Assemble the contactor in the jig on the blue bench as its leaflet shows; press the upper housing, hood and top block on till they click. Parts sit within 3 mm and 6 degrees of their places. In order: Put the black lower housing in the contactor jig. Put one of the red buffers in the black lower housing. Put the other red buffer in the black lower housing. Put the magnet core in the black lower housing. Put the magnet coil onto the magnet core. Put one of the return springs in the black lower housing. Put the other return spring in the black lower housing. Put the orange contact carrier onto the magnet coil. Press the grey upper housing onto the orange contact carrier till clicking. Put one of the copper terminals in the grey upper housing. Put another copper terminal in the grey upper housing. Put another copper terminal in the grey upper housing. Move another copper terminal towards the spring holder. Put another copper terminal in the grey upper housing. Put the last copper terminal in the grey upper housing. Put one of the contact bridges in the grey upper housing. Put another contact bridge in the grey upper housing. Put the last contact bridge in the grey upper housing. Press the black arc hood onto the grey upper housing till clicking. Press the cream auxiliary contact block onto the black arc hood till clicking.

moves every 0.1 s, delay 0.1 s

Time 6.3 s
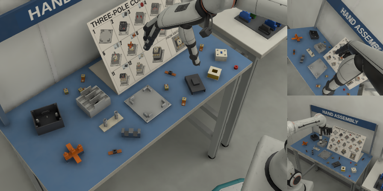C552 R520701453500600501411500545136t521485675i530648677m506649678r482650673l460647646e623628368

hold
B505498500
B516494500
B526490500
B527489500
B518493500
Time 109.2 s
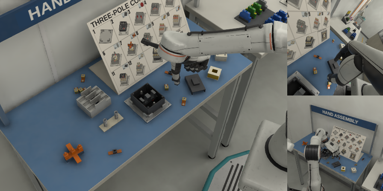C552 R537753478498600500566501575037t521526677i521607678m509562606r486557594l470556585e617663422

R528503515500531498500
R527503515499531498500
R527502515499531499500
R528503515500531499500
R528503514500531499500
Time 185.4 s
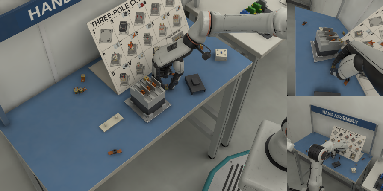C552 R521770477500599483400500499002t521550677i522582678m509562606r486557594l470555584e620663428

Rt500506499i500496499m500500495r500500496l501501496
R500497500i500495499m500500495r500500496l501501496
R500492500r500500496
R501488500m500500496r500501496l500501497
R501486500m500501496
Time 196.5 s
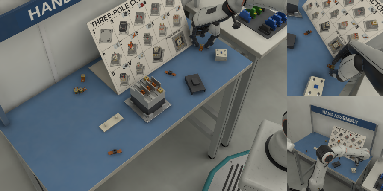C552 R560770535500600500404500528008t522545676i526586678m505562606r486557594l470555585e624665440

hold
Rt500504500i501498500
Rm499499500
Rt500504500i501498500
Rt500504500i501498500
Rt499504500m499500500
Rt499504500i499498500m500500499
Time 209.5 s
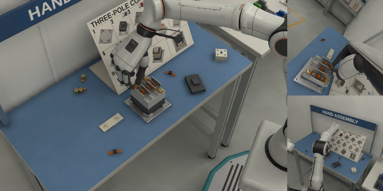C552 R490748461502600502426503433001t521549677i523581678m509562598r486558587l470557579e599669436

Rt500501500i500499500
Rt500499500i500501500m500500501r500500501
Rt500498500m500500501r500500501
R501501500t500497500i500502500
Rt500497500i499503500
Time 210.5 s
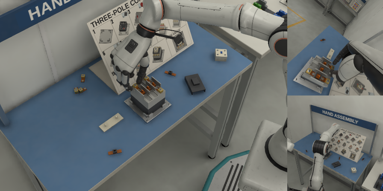C552 R490748461502600502426503433011t521543676i522588678m509562602r486558590l470556582e599670436

R501494500m500500502l500500502
R501489500t501498501m500500502r500499502
R501482501500500501500t500503500
R502479503499501501500t500504500
R501482505499501502500r500500501
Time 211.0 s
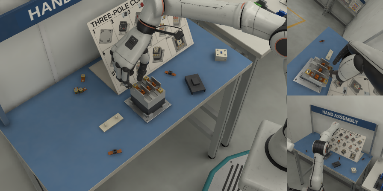C552 R490743461501600502426502433012t521542677i522588678m509562605r486557593l470555584e600669435

R501489505
hold
R501498500499500500500
hold
R501499500
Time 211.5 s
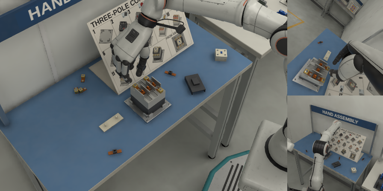C552 R490739462500600500425500434009t522544677i522588678m509562606r486557594l470555584e600669436

R500499500501501501500t500501500
R495498499502503502500
R488499496505506504500
R476505494509511506500
R466512492513515509500
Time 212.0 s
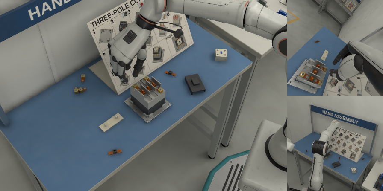C552 R485740462496600505421500439009t522545677i522588678m509562606r486557594l470555584e601669434

R462515492515517510500
R462515493516517509500
R464513496516516509500
R467512499515514508500
R472511503513511506500
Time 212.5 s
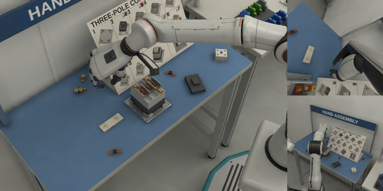C552 R463748461490593536405502469009t522545677i522588678m509562606r486557594l470555584e598669427

R473510505512510505500
R473510509512511505500
R473510513513511504500
R473511516513511503500
R473512521513511503500
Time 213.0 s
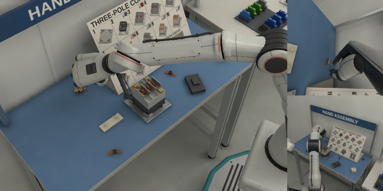C552 R450754466494584554401501487009t522545677i522588678m509562606r486557594l470555584e587673425

R472513528514511502500
R476514535513510501500
R485513538509507501500
R494509535506503502500
R500505527
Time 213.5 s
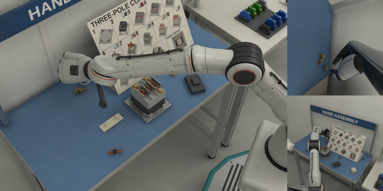C552 R438761484504573568400501505009t522545677i522588678m509562606r486557594l470555584e570687427

R501503516
R501501508
hold
hold
R501498500
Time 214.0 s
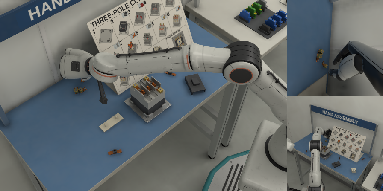C552 R438762490503572569400499505009t522545677i522588678m509562606r486557594l470555584e569688429

R501498500500500500500
R501499500
R501504501
R502510501
R502513501
R501512500
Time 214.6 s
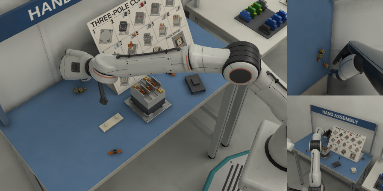C552 R438764490503572569400500505009t522545677i522588678m509562606r486557594l470555584e568689429

R501511500
R501510500
R501506500
hold
hold
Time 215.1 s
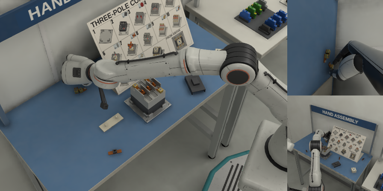C552 R438770490503572569400500505009t522545677i522588678m509562606r486557594l470555584e567690430

hold
hold
R502498501
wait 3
Rt500504500i500497500
Rt500506500i500494500
Rt499506500i500494500
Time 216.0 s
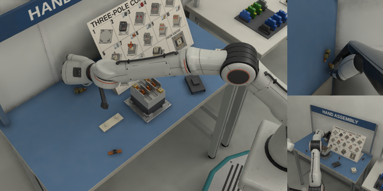C552 R438770490503572569400499505008t522546677i522588678m509562606r486557594l470555584e567690430

Rt500506500i501494500
Rt500501499i500498499
Rt501505498i501495498m500500498r500500498l501500499
Rt501506498i501494498m500499495r500500496l501501496
R501498501r500500496
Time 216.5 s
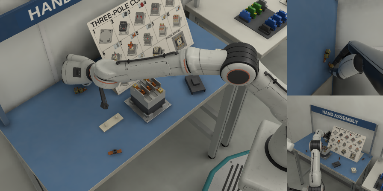C552 R438770490503572569400499505001t522550677i522582678m509562605r486557594l470555584e567690430

R501497501m500500495r500500496l501501496
R501492500m500500495r500500496l500501497
R501488500r500501496l500501497
R501485500m500500496r500501497l500501497
R501487500
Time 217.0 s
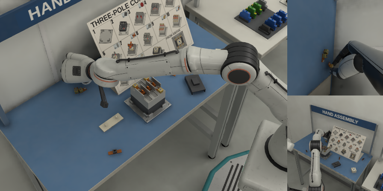C552 R438767490503572570400499505000t522551677i523582678m509561597r486557587l470557578e568690430

R501491500m500501497r500502498
hold
hold
R501497493
R501494483
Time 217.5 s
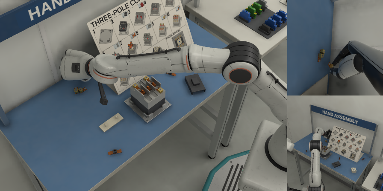C552 R438764490503572569400499505000t522551677i523582678m509562594r486559584l469558576e568689429

R500491468
R500491457
R501492447
R502493444
R503495442
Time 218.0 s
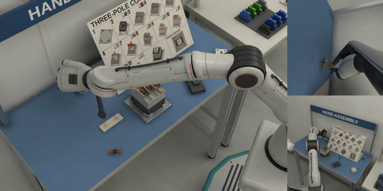C552 R438761471502572569400499505000t522551677i523582678m509562594r486559584l470558576e570686422

R503498442
R503501446
R503504455
R503514473
R502522490
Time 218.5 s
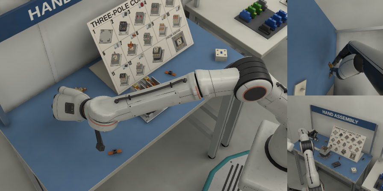C552 R439761441502572570400499505000t522551677i523582678m509562594r486559584l470558576e571686411

R501523499
R501517500
R502509500
hold
R501499501
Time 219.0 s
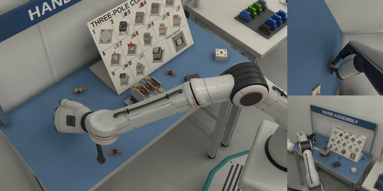C552 R439770439503572570400499505000t521551677i523582678m509562594r486559584l470558576e568688409

hold
Rt501504499i500496499
Rt500501500i500499500
Rt500499500i500501500
Rt500499500i500501500
